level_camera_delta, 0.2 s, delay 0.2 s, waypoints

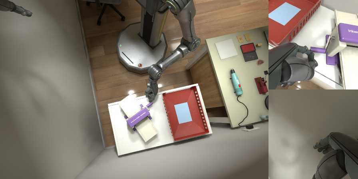R -391 524 282, 0 100 0, -73 0 -69, 114, tips 18 -13 147, 25 124 148, 5 125 149, -15 125 145, -33 123 122. L 67 1356 177, -65 73 -23, -71 -46 52, 0, tips 39 -92 113, 34 -129 145, 6 -48 76, -11 -45 70, -26 -45 65. Camera 1415, -1 99 16, 100 1 0

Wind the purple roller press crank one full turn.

R500500500500500500500 L527510455508488504500t500500500i501496499m500500501r500500500l500500500
